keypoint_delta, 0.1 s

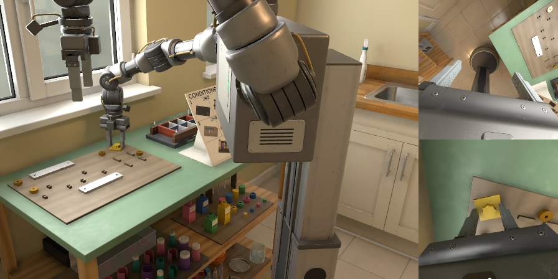R -373 664 1529, 0 100 0, 98 0 -20, 44. L -277 241 864, 0 100 0, -9 0 100, 110. Base. Camera 693, 1 38 92, 100 -2 0

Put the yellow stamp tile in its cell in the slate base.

R501500500499500500499500500 L500500500 B500500500
